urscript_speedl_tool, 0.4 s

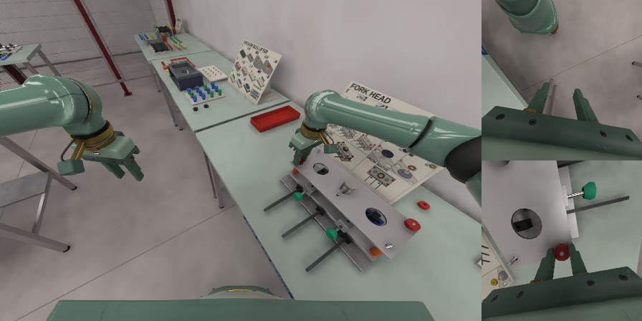R 213 431 382, 0 100 0, -86 0 -50, 27. L -300 349 256, -1 100 -1, -99 0 15, 46. Base. Head 0 49. Camera 553, 0 75 66, 100 0 0

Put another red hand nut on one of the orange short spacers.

speedl(in_tool([0.000, 0.001, 0.001, 0.00, 0.00, 0.02]), a=5) # right
rq_move(163) # right
speedl(in_tool([0.000, 0.000, 0.000, 0.00, 0.00, 0.00]), a=5) # left
rq_move(147) # left
set_base([0.000, 0.000, 0.000])
set_head([0.00, 0.00])
